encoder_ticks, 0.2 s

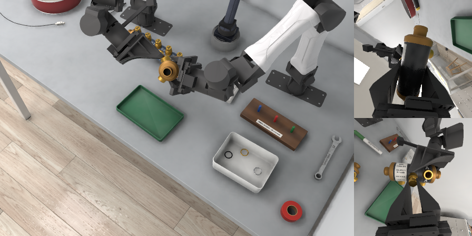R joints 13 -3 115 30 31 70, 338 -66 1006, 13 91 -40, 50 29 81, 17. L joints 27 6 119 -17 29 33, 343 -24 981, 1 -99 -15, 66 12 -74, 52. Camera 940 320 1836, -46 -25 -85, -50 86 2
2192,2012,3355,2388,2401,2844,17,2355,2112,3403,1854,2376,2420,52

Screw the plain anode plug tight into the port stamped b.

2188,1987,3412,2354,2398,3100,15,2355,2112,3403,1855,2376,2420,42
